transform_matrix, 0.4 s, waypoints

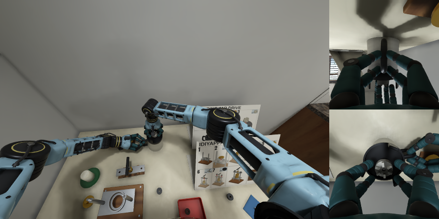R 511 20 145, 0 0 -100, 1 100 0, 38, tips 19 -27 131, 19 27 131, -19 28 131, -19 -28 131. L 496 106 66, 15 -85 -50, 98 17 0, 6, tips 18 11 131, 19 -11 130, -19 -12 130, -19 11 130. Base. Head -6 46. Camera 136 -7 734, 69 -7 -72, -10 -99 0
right matrix: -1.000 0.007 0.001 0.511 0.007 1.000 -0.003 0.020 -0.001 -0.003 -1.000 0.145; gripper: 0.038; thumb: 0.019 -0.027 0.131; index: 0.019 0.027 0.131; middle: -0.019 0.028 0.131; ring: -0.019 -0.028 0.131
left matrix: -0.083 0.985 0.152 0.496 0.496 0.173 -0.851 0.106 -0.864 0.004 -0.503 0.066; gripper: 0.006; thumb: 0.018 0.011 0.131; index: 0.019 -0.011 0.130; middle: -0.019 -0.012 0.130; ring: -0.019 0.011 0.130
base: 0.000 0.000 0.000
head: -0.101 0.798

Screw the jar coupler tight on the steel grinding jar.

right matrix: -0.565 -0.825 0.002 0.509 -0.825 0.565 -0.002 0.019 0.001 -0.002 -1.000 0.150; thumb: 0.018 -0.027 0.131; middle: -0.019 0.027 0.131; ring: -0.019 -0.027 0.131
left matrix: -0.082 0.985 0.152 0.496 0.492 0.173 -0.853 0.106 -0.867 0.005 -0.499 0.067; gripper: 0.000; thumb: 0.018 -0.016 0.116; index: 0.019 0.029 0.096; middle: -0.018 0.030 0.095; ring: -0.018 -0.031 0.094
